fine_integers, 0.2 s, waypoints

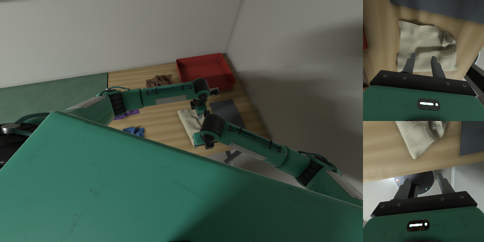R 358 -12 124, 4 2 -100, 49 -87 1, 69. L 539 57 87, 3 -6 -100, -87 -50 0, 40. Base. Head 18 62. Camera 116 20 779, 44 15 -88, 31 -95 0
35820,-1213,12374,-30321,-8004,-628,6880,53852,5656,8713,26884,-15526,838,4006,0,0,0,3147,10825

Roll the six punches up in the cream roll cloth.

38175,-1604,11700,-30215,-7959,-1209,6279,55750,5197,8296,26982,-15566,655,4306,-1,-1,0,3126,10825
